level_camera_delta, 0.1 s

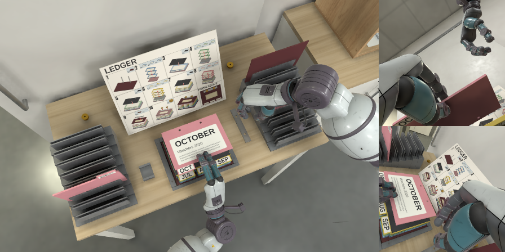R 191 864 390, 1 100 -1, -90 1 43, 13, tips 21 41 153, 34 74 155, 9 74 154. L 43 986 282, -36 2 93, -1 100 -3, 0, tips 23 -47 153, 31 -67 153, 8 -66 153. Base. Camera 1114, -1 93 38, 100 1 0

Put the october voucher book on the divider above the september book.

R500500500500500500499t500500500i500500500m500499500 L500509499t503470487i497516492m500512494 B500500500
